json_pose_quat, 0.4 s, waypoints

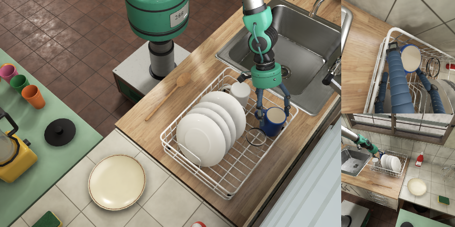R 844 -285 77, 48 -24 -84, 75 -38 54, 104. Camera 965 -937 1075, -36 36 -86, 75 66 -3
{"arm": {"position": [0.844, -0.285, 0.077], "rotation": [0.238, 0.818, 0.503, 0.146], "gripper": 0.104}}

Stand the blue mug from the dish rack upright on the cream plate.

{"arm": {"position": [0.844, -0.285, 0.073], "rotation": [0.239, 0.817, 0.503, 0.148], "gripper": 0.064}}
